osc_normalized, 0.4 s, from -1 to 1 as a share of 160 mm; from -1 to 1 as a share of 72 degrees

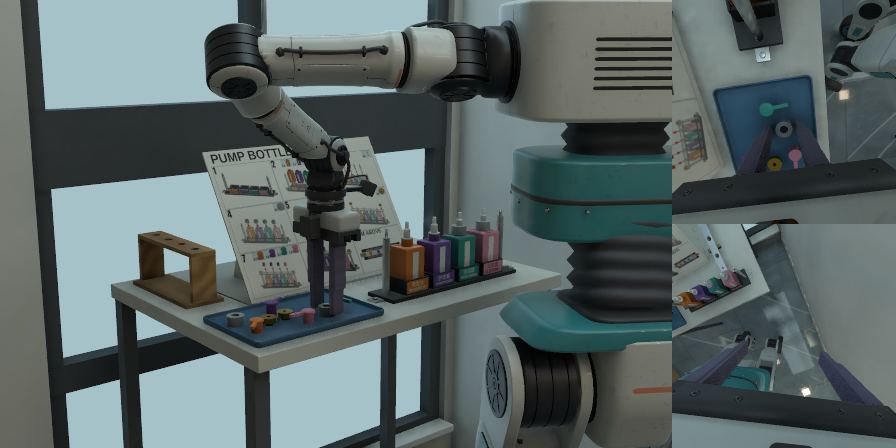R 315 -199 421, 0 0 -100, 0 -100 0, 128. L 244 406 25, 0 -1 -100, -85 -53 1, 42. Base. Camera -1168 563 465, 97 -12 -21, -12 -99 0

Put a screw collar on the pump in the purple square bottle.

[0.000, 0.000, 0.000, 0.000, 0.000, 0.000, -1.00, -0.002, -0.003, -0.024, 0.006, 0.000, 0.000, 0.97, 0.000, 0.000, 0.000]
